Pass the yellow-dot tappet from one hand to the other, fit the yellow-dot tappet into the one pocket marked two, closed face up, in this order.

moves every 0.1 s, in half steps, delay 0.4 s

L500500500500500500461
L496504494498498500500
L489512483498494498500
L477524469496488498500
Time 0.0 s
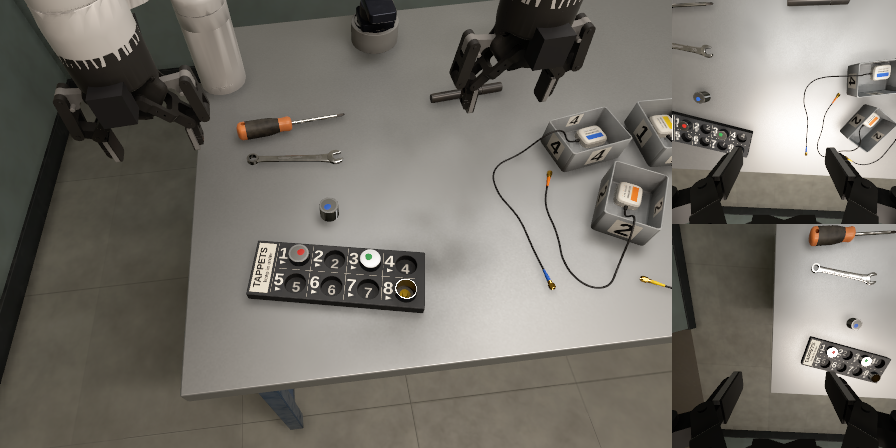C558 R439603342500600500599500517085e480501406 L544603358500600500599500517086e586495418

L464534452492482496500
L457542440490480496500
L453546436488478495500
L455546434486476493500
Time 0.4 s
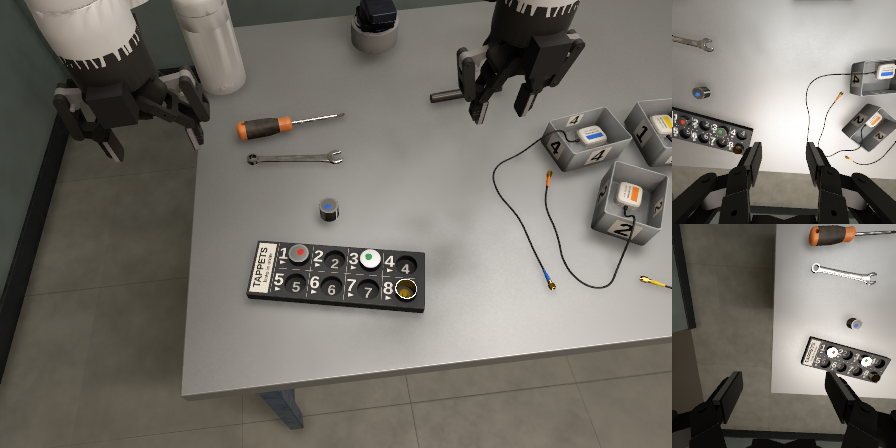C558 R439603342500600500599500517085e480501406 L541606354501600498598500522047e584497415

L451546436488476495500
L453546434488476495500
L453548434486476493500
L455550438486478495500
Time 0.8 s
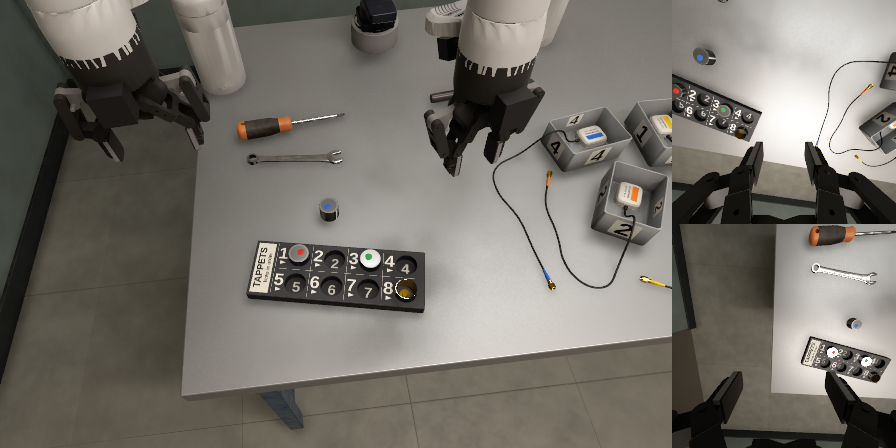C558 R439603342500600500599500517085e480501406 L531615341506599491592498538047e572506405

L460552446488480495500
L470552455490484496500
L473554469492488498500
L485546475494492500500
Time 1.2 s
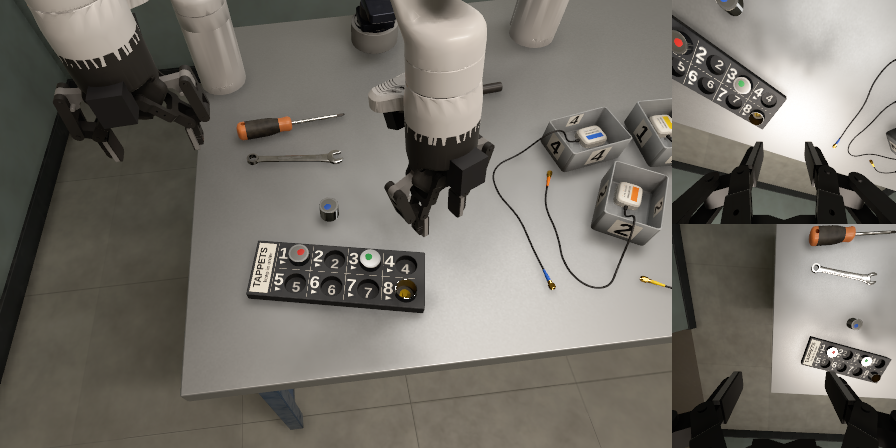C558 R439603342500600500599500517085e480501406 L521626326512598484584498554047e557519396

L489532485496496500500
L494516492
L498506496498498500500
hold
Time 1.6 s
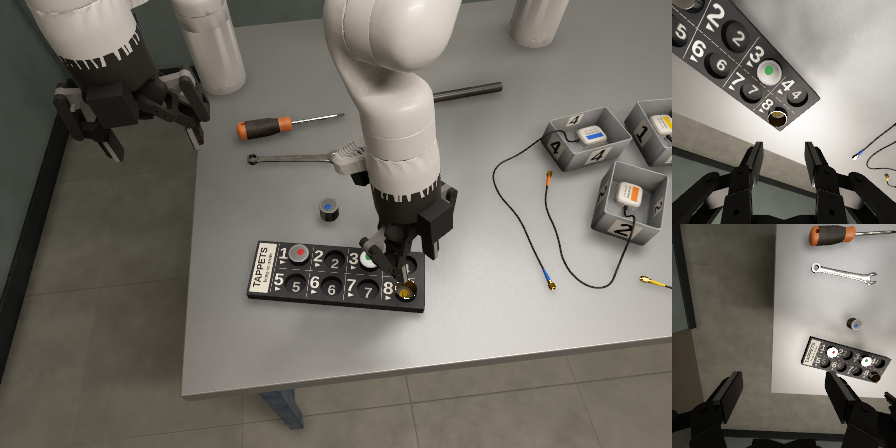C558 R439603342500600500599500517085e480501406 L516637319516597481578499563047e548531391

hold
hold
hold
L500516500
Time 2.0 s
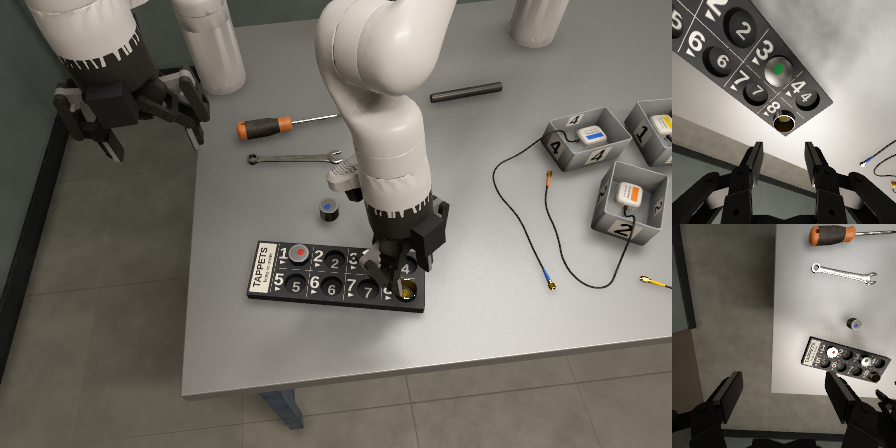C558 R439603342500600500599500517085e480501406 L515640317517597480577500564047e547533390

L500534502
L500546504
L498540500
L500530500
L502524502
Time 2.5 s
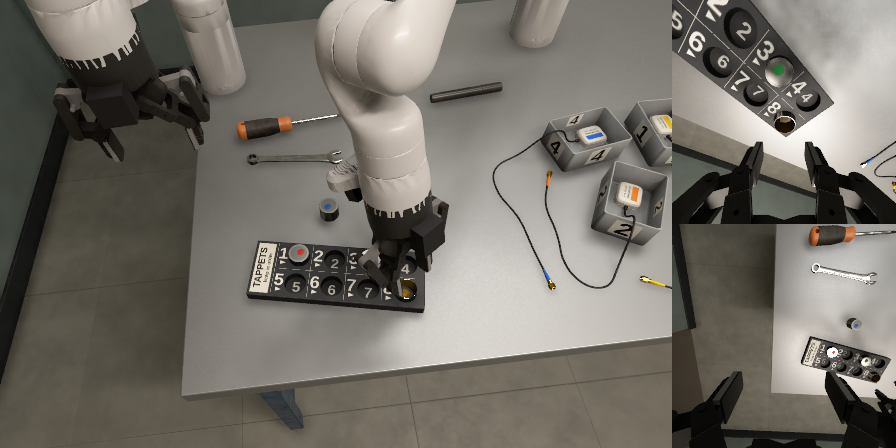C558 R439603342500600500599500517085e480501406 L515642317517597480577500564047e546534390

L500510500
hold
L500500500
hold
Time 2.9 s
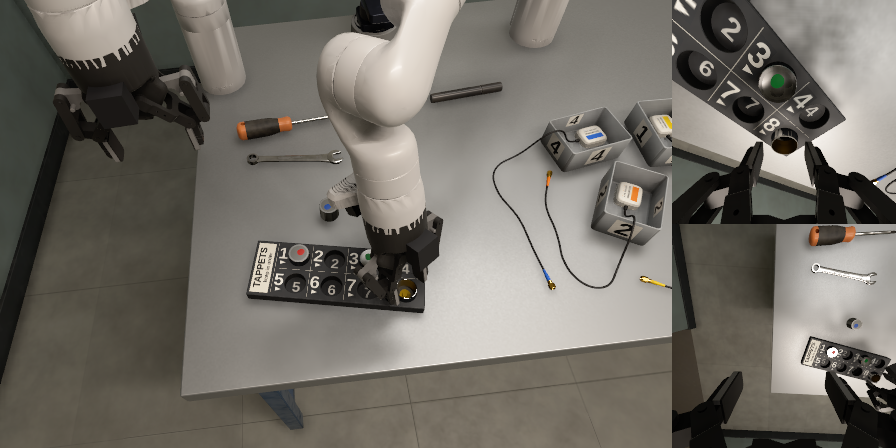C558 R439603342500600500599500517085e480501406 L515650318517597480577500564047e545538388

R500500500500500500461 L500500498500500500460
L500500500500500500460
L500500500500500500460
L500500500500500500460
L500500500500500500469
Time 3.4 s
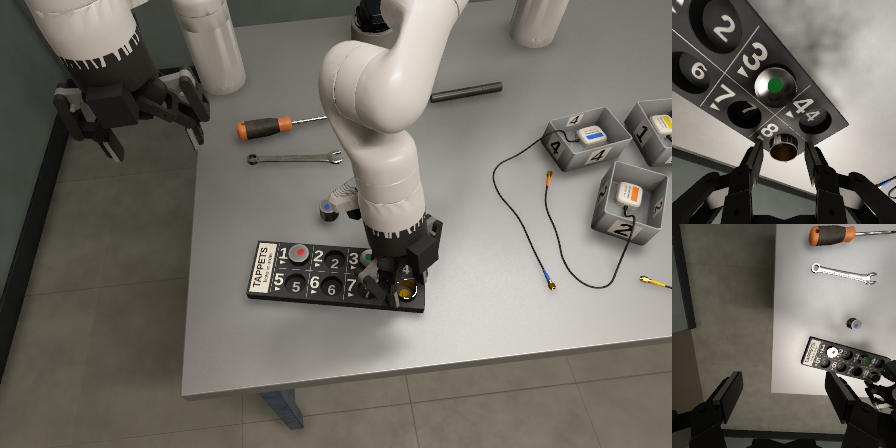C558 R439603342500600500599500517082e480501406 L515651318517597480577500564047e545538388

hold
R502500500
R506500498500500496500 L500492500
R512500499498500490500 L500484500
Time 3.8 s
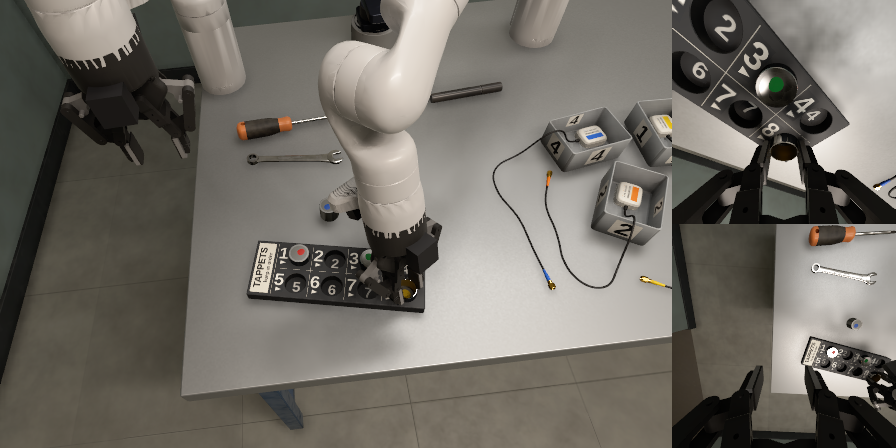C558 R439603342500600500599500517046e480501406 L515651318517597480577500564030e545538388

R520500497499500482500 L500470500
R530500495499500476500 L500460500
R534500496497500472500 L500456500502500504500
R536500496497500472500 L502458504504496510500
R536500496497500470500 L506464508505492518500
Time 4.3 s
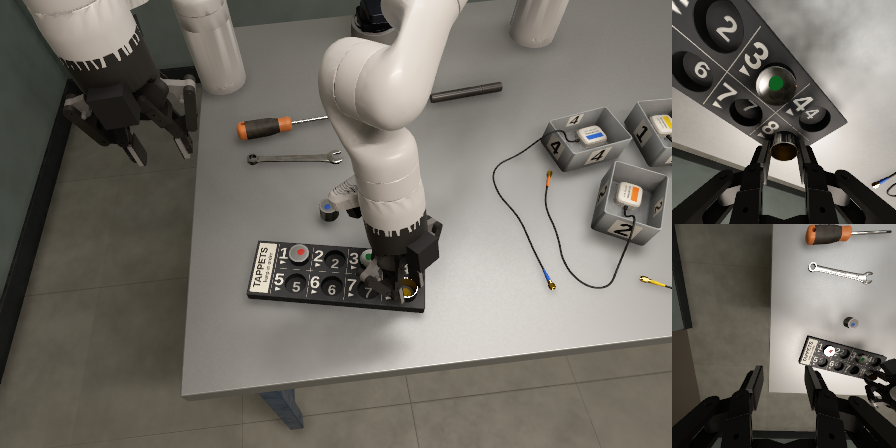C558 R441603342505600499598495517046e477499405 L515649318517596480577500564030e546536389

R536500496497500470500 L503470514507490524500
R536500494497500470500 L505474516507488528500
R538498496497500470500 L505472516507488532500
R536500496497500470500 L507470516508488534500e576460503
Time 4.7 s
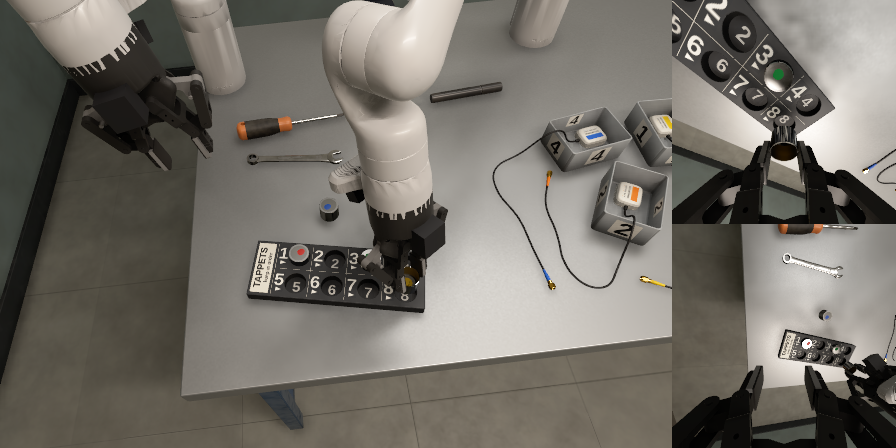C558 R450603341528596498595472517046e469497402 L515638319510598482575505566030e552529390

R536500496497500470500 L505472518508488534500
R534500496497502470500 L505474518508488534500
R536500496497502470500 L505472518508488534500
R536500494497500470500 L505470516508486534500
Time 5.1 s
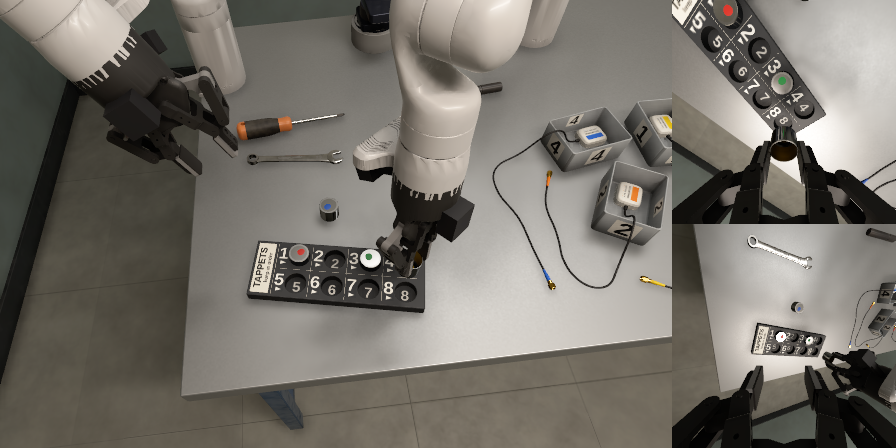C558 R457603340546589496587455518046e463497397 L516633322492599486567516572030e567520391

R536500496497500470500 L505472516508486534500
R534498496497500470500 L507472516508488534500
R534500496497500468500 L507472516508488534500
R534500496497500468500 L505472518508488534500
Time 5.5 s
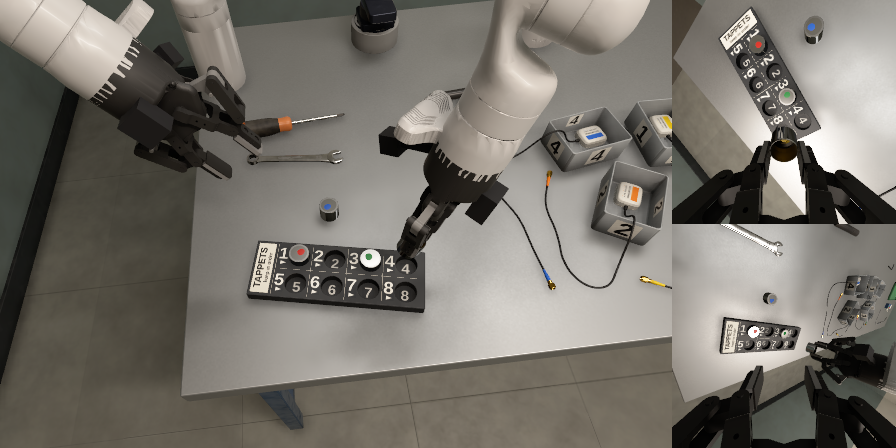C558 R465603338565576494575437519046e458499389 L517627326468594490554527580030e584515392

R536500496497500470500e488534447 L505472518506488536500
R536500496497500470500 L507474516506488536500
R534500496499500470500 L507474516508488534500
R532500493499502470500e470534453 L505472516508488534500
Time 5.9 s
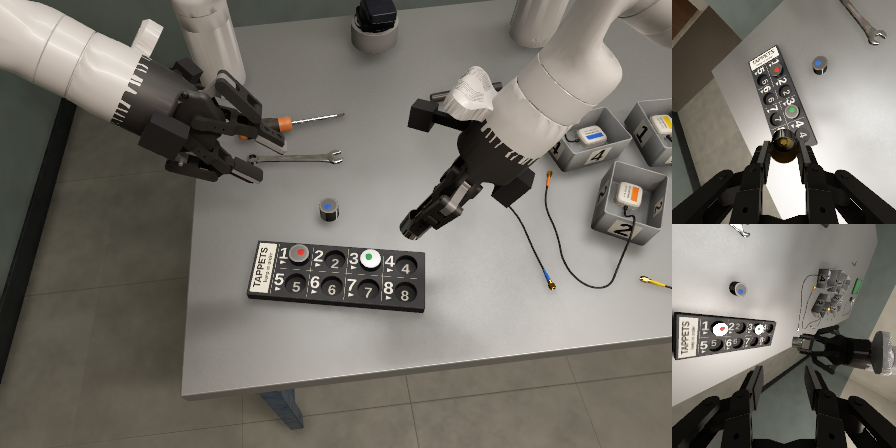C558 R473602337580559493559422520046e454504379 L518621330447584491538533586030e602514393

R536500496497502470500e460530458 L505472516508488534500
R538500498497500470500e458532458 L507472516508486536500
R540498500497500470500e458534460 L507472516508486536500
R548498502497500470500e458534462 L507472516506488534500
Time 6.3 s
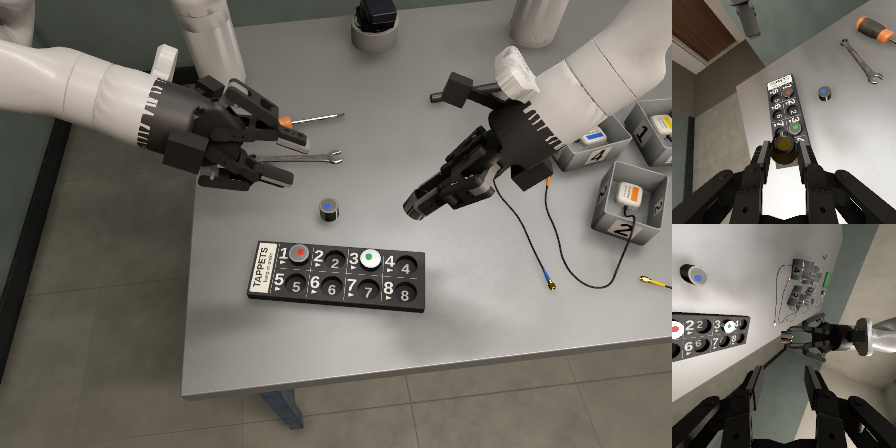C558 R481602336591540493540411522046e450512369 L520614333428569489521536591030e622518393

R558498507499500470500e458536464 L507470516506488534500
R564498511499500472500e460538464 L507472516507488532500
R560498511497500474500e465540466 L507474514507490530500
R546500510499500480500e481536471 L506480510505492524500
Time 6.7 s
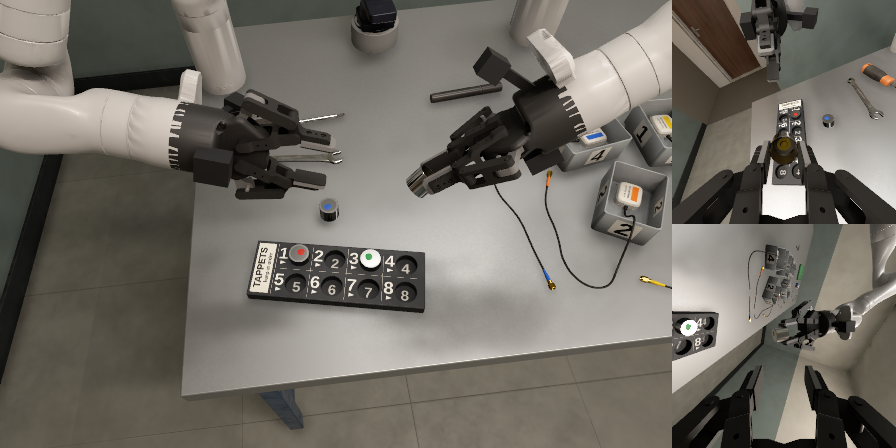C558 R492602335599515492517404524046e441519361 L521607337413547484500533594030e643530394

R530500507501500488500 L504488506503494516500
R514500503500502494500
R506502502500500498500
hold
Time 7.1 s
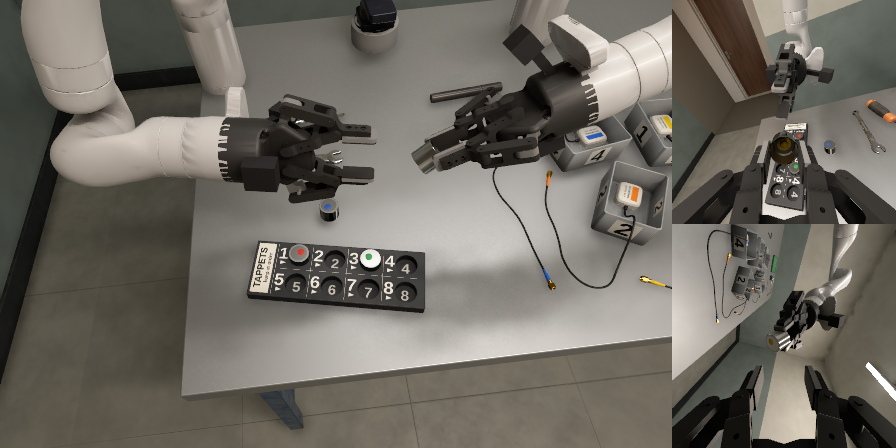C558 R503601337600497492500403525046e434527354 L523602340407530479487528595030e660549395

hold
L500500500
hold
hold
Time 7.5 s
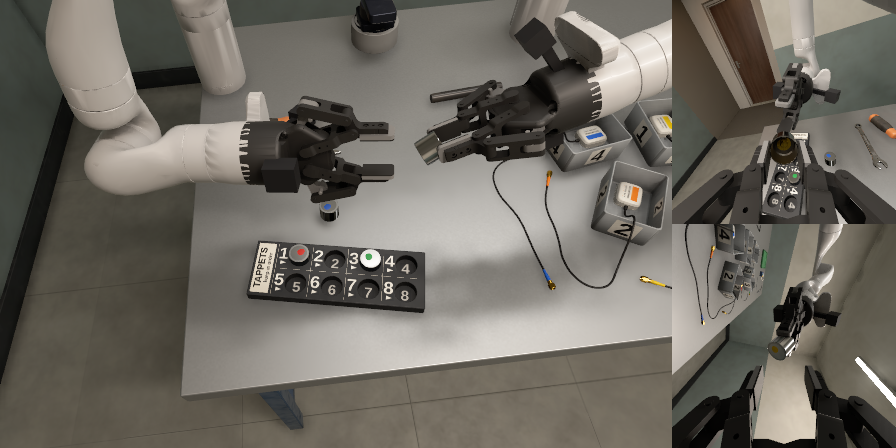C558 R506601338599493491496403525046e435529352 L523601341406525477484526595030e662552395

L500500500500502506500
L500500500497502512500
L500502498497504520500
L498502500495508528500
L500502500495510534500
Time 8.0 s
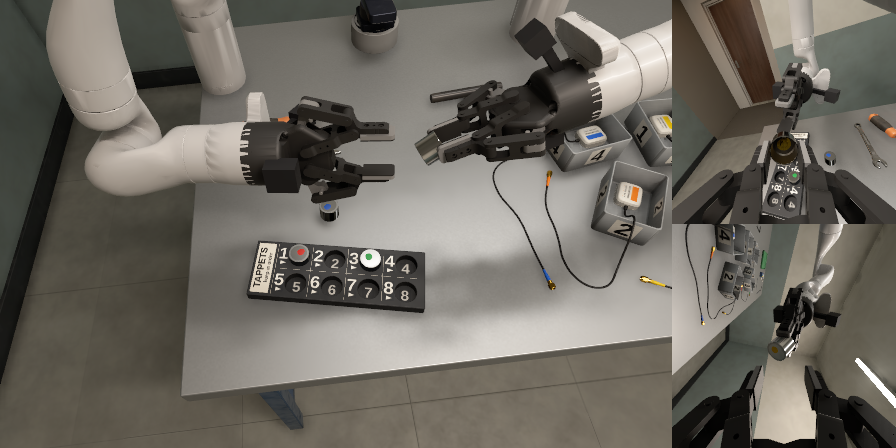C558 R506601338599493492496403525046e435529352 L523601341405523478484526595030e663554395

L500502500494510536500
L500502500495510534500
L498502500495508532500e486602491
L498500500497506524500e486572493
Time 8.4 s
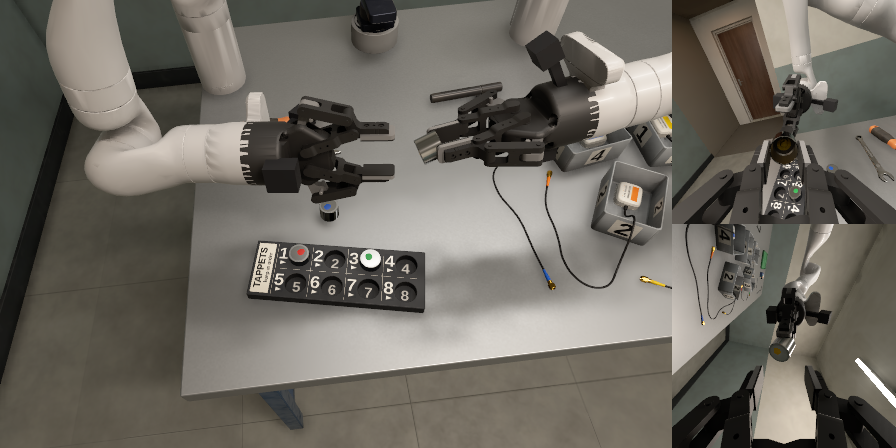C558 R506601338599493491496403525046e435529352 L523601341402504482484526595030e668578392

L498500500497504516500
hold
hold
L500500500
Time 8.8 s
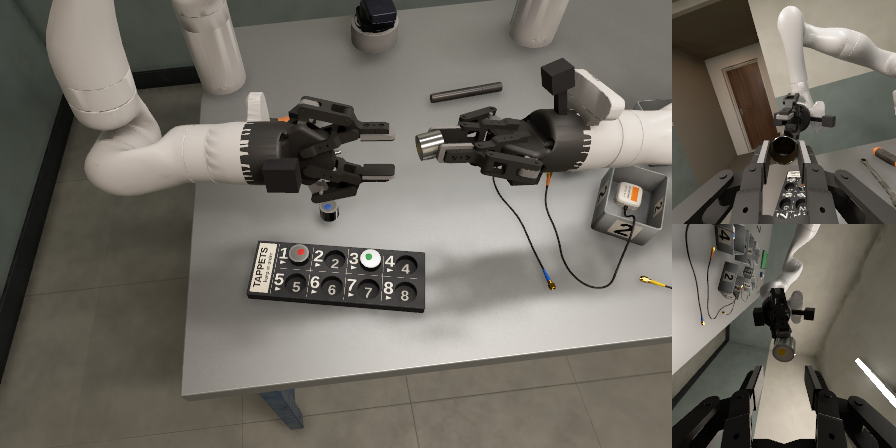C558 R506601338599493492496403525046e435529352 L523602340402482488484526595030e666600391

hold
hold
hold
R512500503
R526498505500500498500
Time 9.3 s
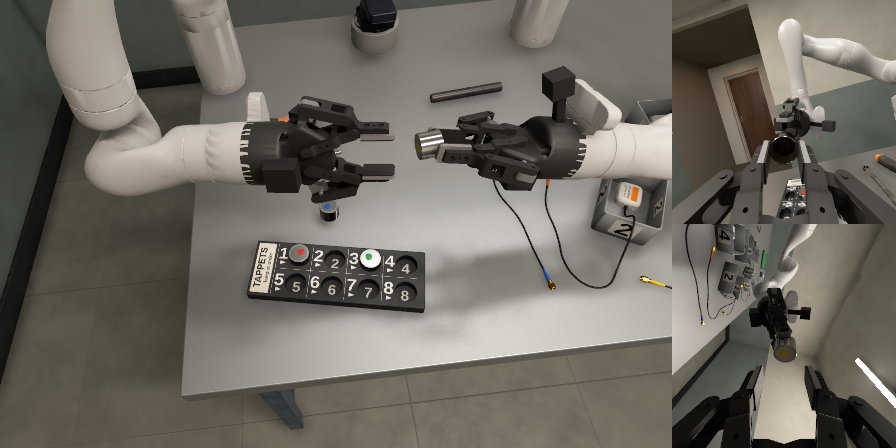C558 R506601338599493492496403525046e435529352 L523602340403479489484526595030e665603391

R534498507
R530502505500498498500
R524500505
R518500505
hold
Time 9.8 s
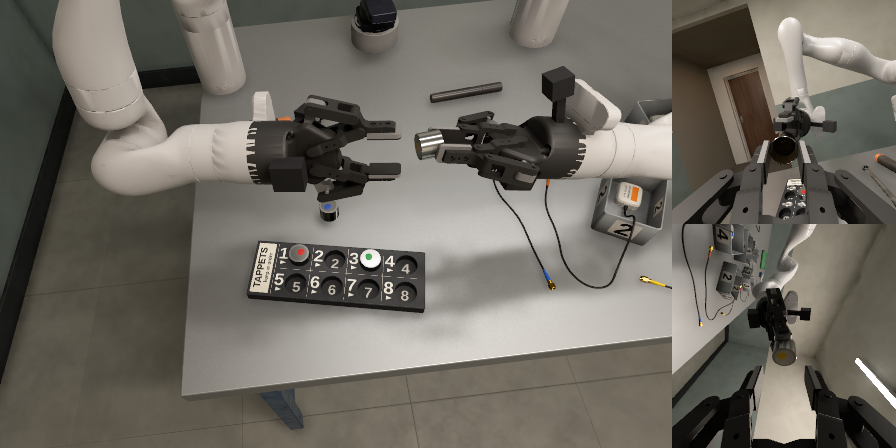C558 R511601339599492492495403525046e437529352 L523602341403479489484526595030e665603391

hold
hold
hold
R500500500500502500460
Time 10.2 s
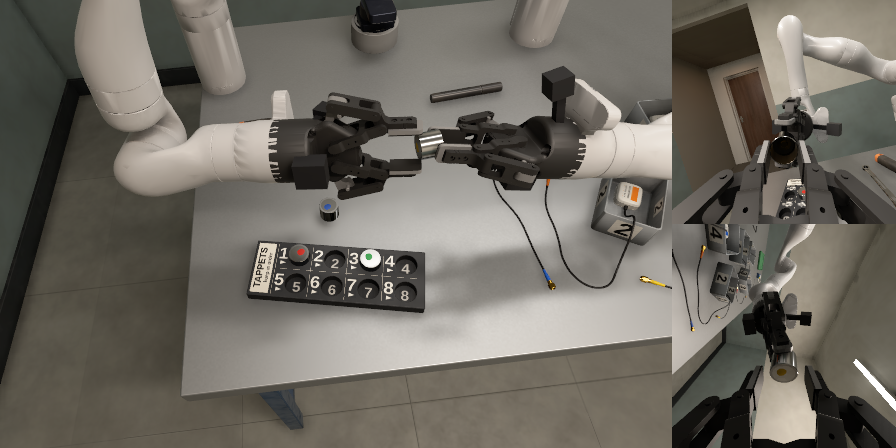C558 R515601339599492493494403525046e440530352 L523602340403479489484526595030e665603391

R500500500500500500460
R500500500500500500460
R500500498500500500460
R500500500500500500470
hold
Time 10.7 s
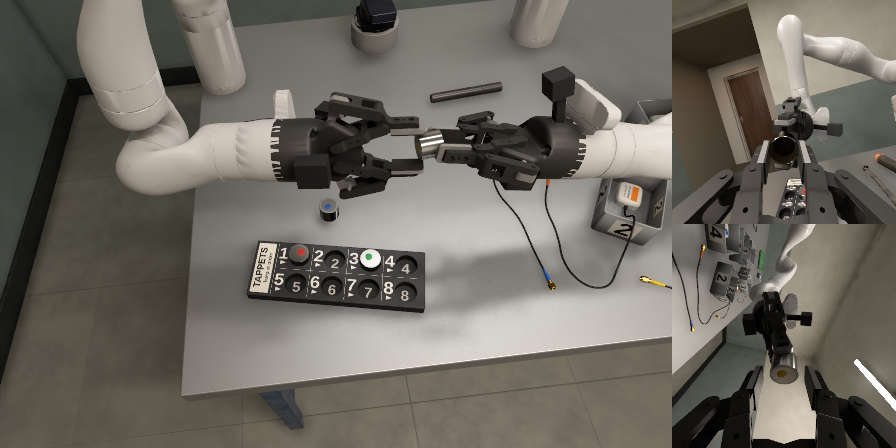C558 R515601339599492492494403525046e440530352 L523602340403479489484526595030e665603391

R500500500
hold
hold
L500500500500500500522
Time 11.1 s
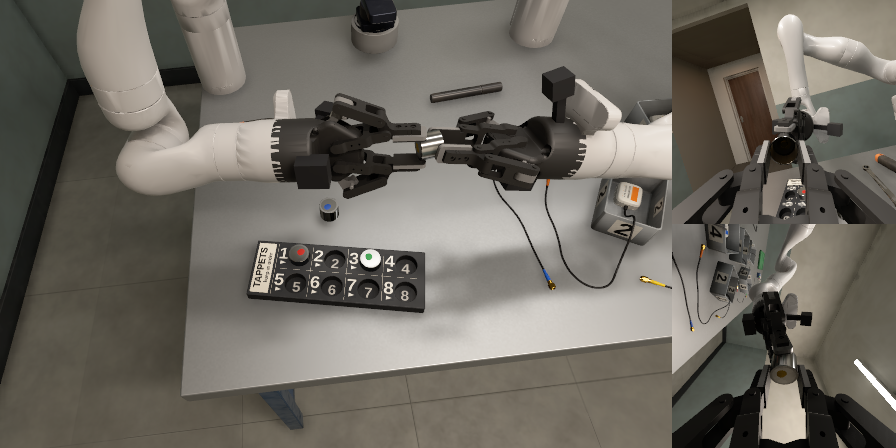C558 R515601339599492492494403525030e440530352 L523602341403479489484526595030e665603391

hold
hold
hold
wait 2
R498500500 L506500500
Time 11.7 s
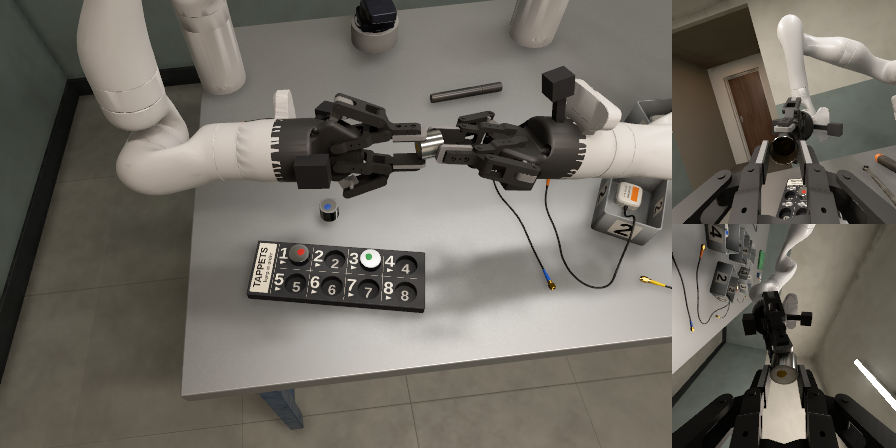C558 R515601339599492492494403525030e440530352 L523602340403479489484526595052e665603391

R492500500 L518500503
R486502497498500502500 L534498507
R480504495496496506500 L550498512
R478510495489492512500 L561496517
R478516495483490517500 L565492523
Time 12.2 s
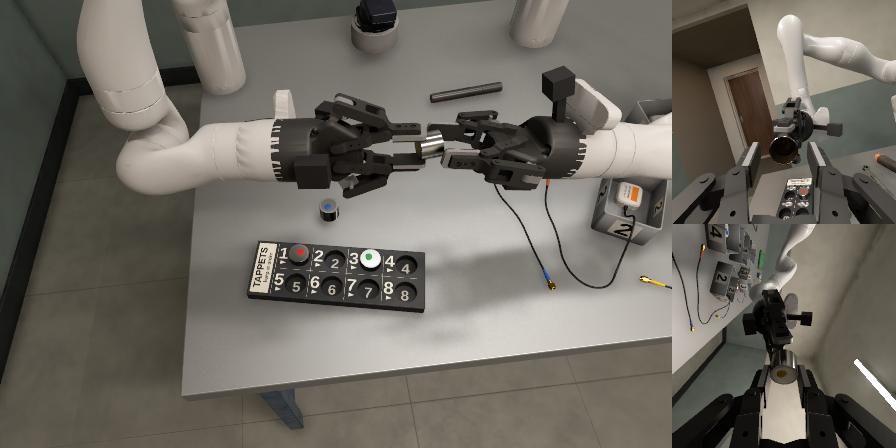C558 R514601339599492492494403525030e439530352 L524602341403479489484526595052e666603392

R482522495479488521500 L563488529
R482524495477486523500 L561486527
R482524495475484525500 L549488524
R482526495475484525500e521474521 L533492517
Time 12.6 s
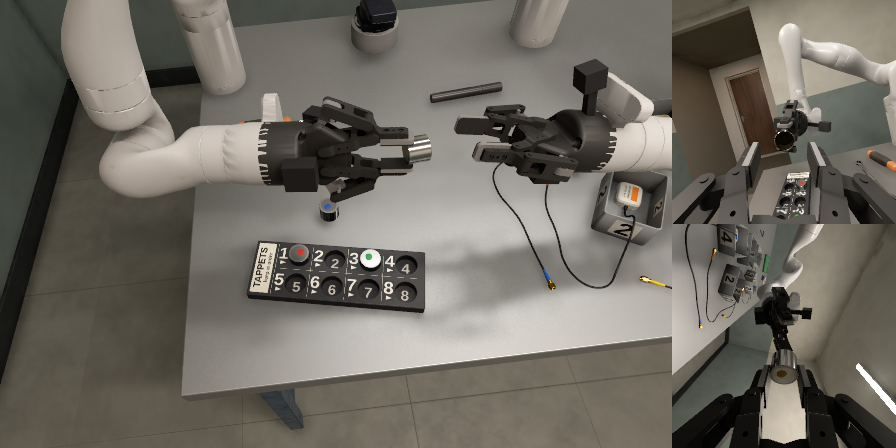C558 R510603338600498496499405531030e437527354 L535601344403479489483526595052e675599401

R484526495475486525500 L518496511500502500500
R482524495475486525500 L508498504
R482524493475486525500
R482526493477486525500
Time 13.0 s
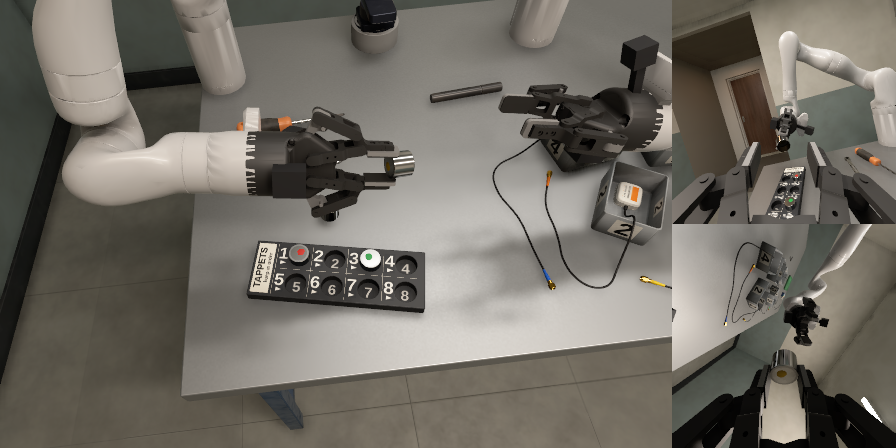C558 R506608337599515506511413548030e440522358 L547598349403479489483526595052e682595410

R482526495477486525500
R480524495475486525500
R482524493475486525500
R482524493475486527500
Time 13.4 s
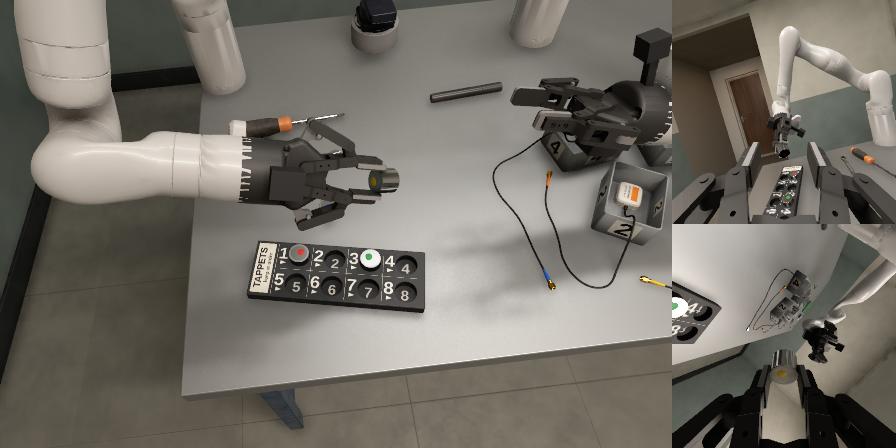C558 R501615336592537512520429567030e444517362 L549598350403479489484526595052e683594410

R482524495475486525500
R480524493475486525500
R480526495477486525500
R482524493477486525500
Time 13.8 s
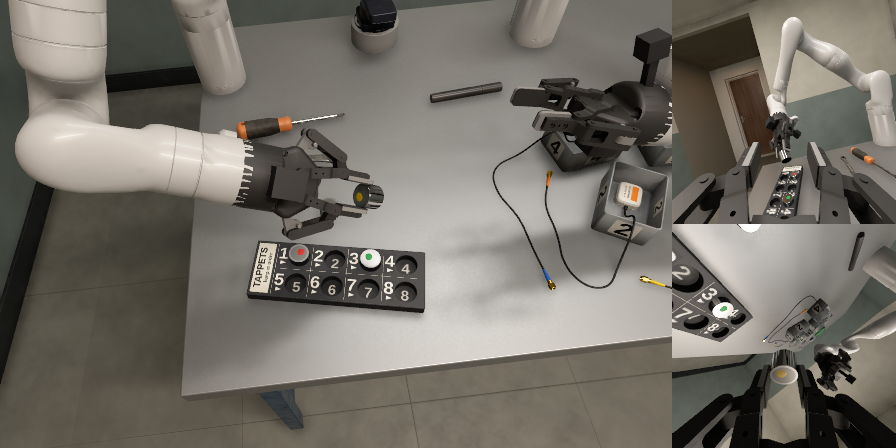C558 R497620335582556513523447582030e448512368 L549598350403479489484526595052e682594410

R480524493475486527500
R480524493475486527500
R482528495477488525500
R484534495477488523500e531492523
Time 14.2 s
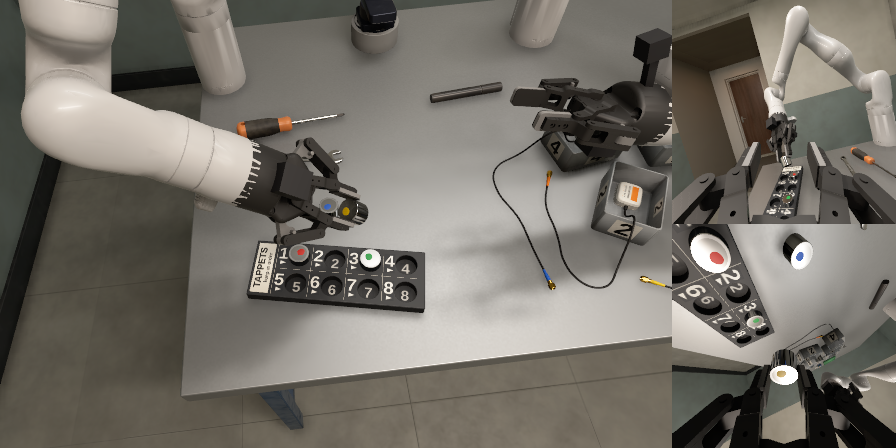C558 R493625334571570510522465591030e453508374 L549598350403479489484526595052e682594410

R490542498481490519500
R494550498483492515500
R498548500487494511500
R498536502492496508500
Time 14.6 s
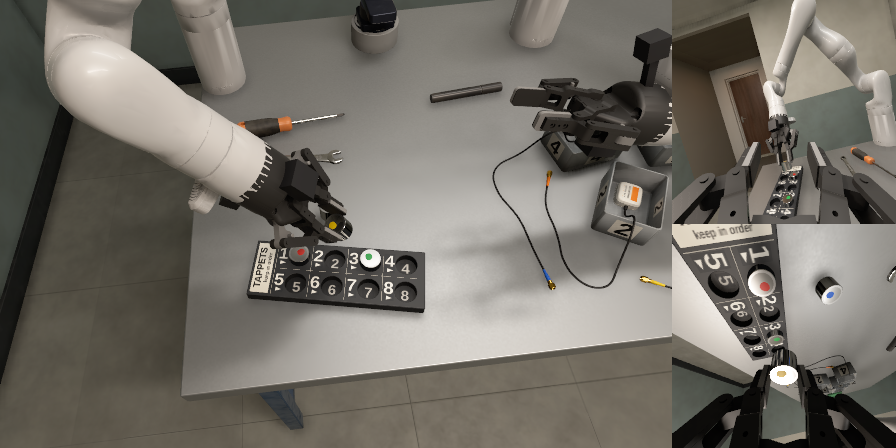C558 R489632332554584501516489598030e459505380 L549598350403479489484526595052e682594410

R498518502496498506500
R500508500
hold
hold
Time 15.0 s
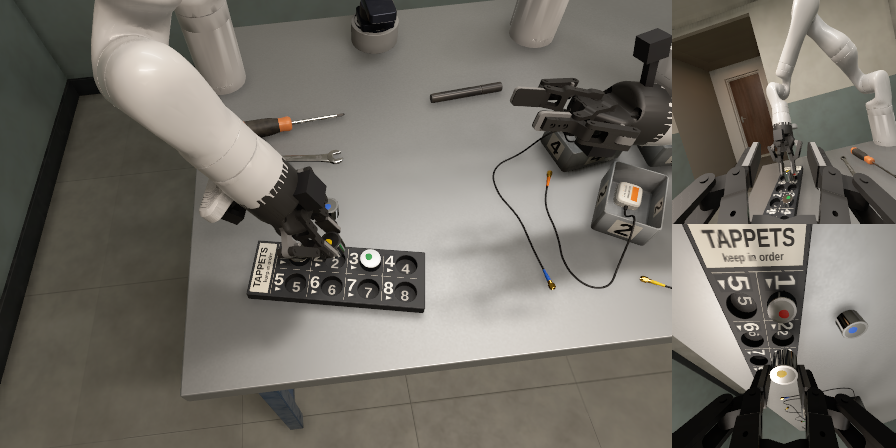C558 R488641332547588496511499599030e463507379 L549598350403479489484526595052e682594410

hold
hold
R500500500
R502504500498500500500
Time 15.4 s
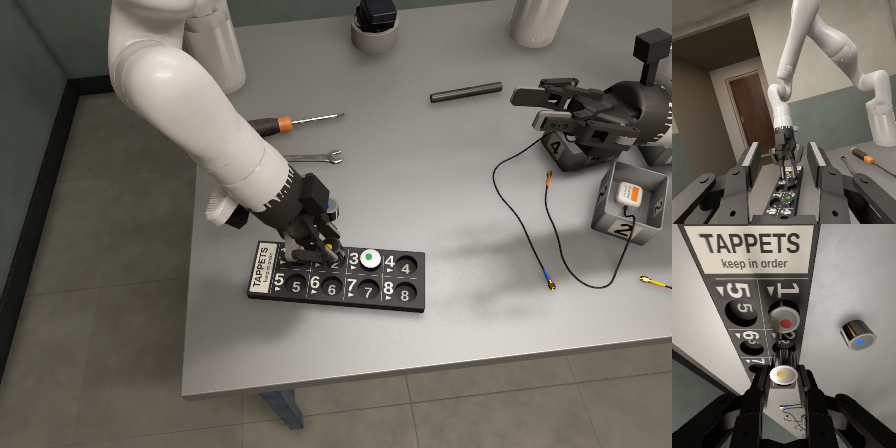C558 R488643332545589495511500599030e464508379 L549598350403479489484526595052e682594410

R502510500
R500512500
R500510500
R500510502
R500512502
R498510500
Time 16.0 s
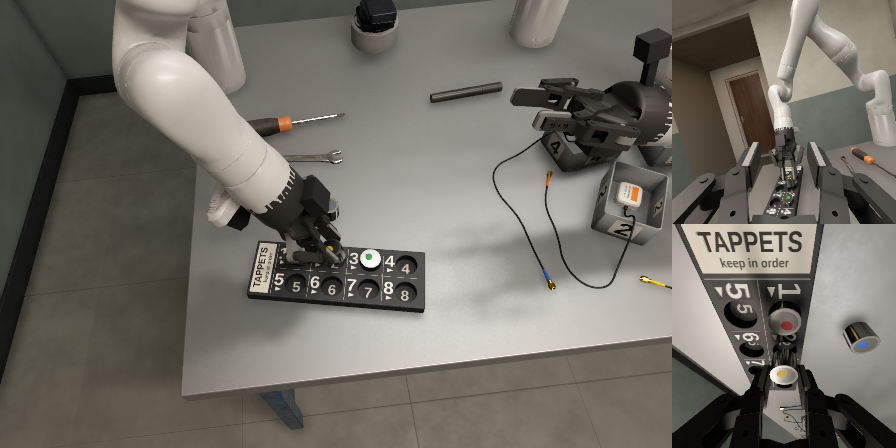C558 R488645331545589494511501599030e464508378 L549598350403479489484526595052e682594410

R498508500
R498508500500500504500
R500510500502500510500
R504508500501500518500e553506522
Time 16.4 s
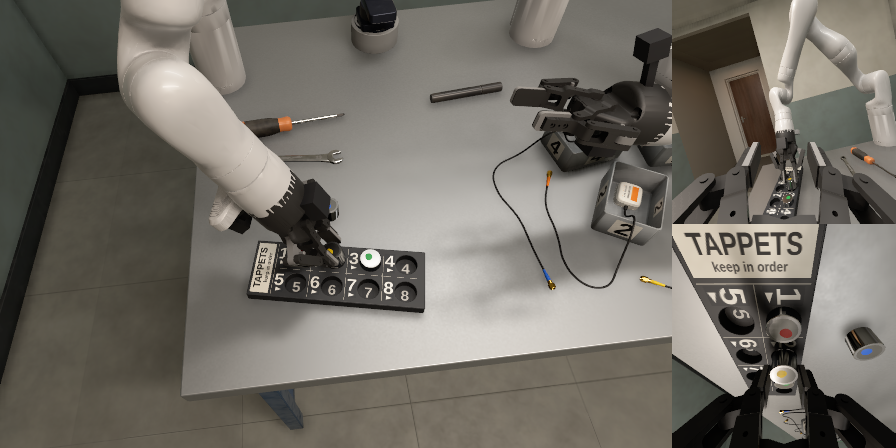C558 R488647332545589494511501599030e464510377 L549598350403479489484526595052e682594410

R506506500503500524500e582514538
R510506498503500528500e594522542
R506508498501500520500e569520529
R504508500
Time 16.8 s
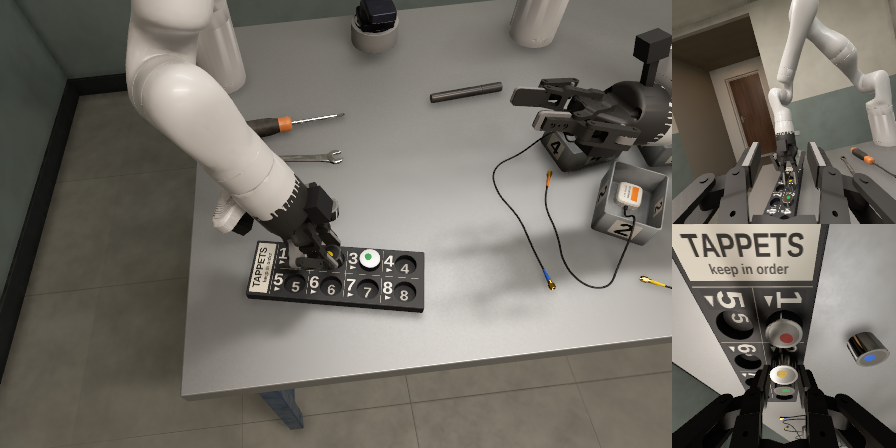C558 R488649332538592495511501599030e469511379 L549598350403479489484526595052e682594410

R500506500
L500500500
R502504500
hold
